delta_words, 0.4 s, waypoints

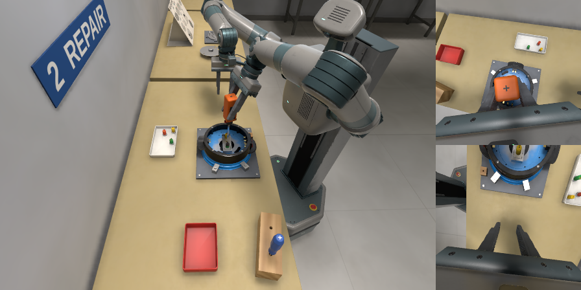R 53 681 975, 0 100 0, -100 0 -4, 46. L 58 600 717, -38 91 -16, -38 0 93, 42. Base. Camera 839, 2 74 67, 100 -3 0

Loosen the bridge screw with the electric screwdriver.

R right 1 down 1 near 6 tipaway 0 L right 29 up 22 near 80 cw 7 close 10 B500500500
